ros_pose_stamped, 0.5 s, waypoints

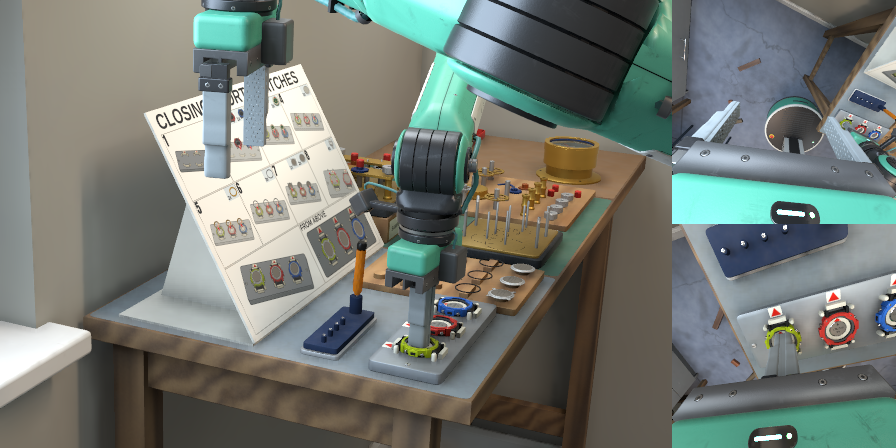R 482 -55 34, 0 0 -100, -30 -95 0, 0. L 629 217 309, 0 0 -100, 0 -100 0, 110. Base. Camera 373 1141 545, 17 -94 -30, -98 -19 4
right_pose: {position: {x: 0.4820, y: -0.0551, z: 0.0338}, orientation: {x: 0.989, y: -0.150, z: 0.001, w: 0.001}}
right_gripper: {position: 0.0000}
left_pose: {position: {x: 0.6286, y: 0.2174, z: 0.3087}, orientation: {x: 1.000, y: 0.000, z: -0.001, w: 0.000}}
left_gripper: {position: 0.1100}
base: {forward: 0.0000, left: 0.0000, turn_left: 0.000}

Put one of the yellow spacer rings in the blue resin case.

right_pose: {position: {x: 0.4854, y: -0.0751, z: 0.0520}, orientation: {x: 0.988, y: -0.155, z: 0.000, w: 0.002}}
left_pose: {position: {x: 0.6291, y: 0.2176, z: 0.3085}, orientation: {x: 1.000, y: 0.000, z: 0.000, w: 0.000}}
base: {forward: 0.0001, left: 0.0000, turn_left: 0.000}
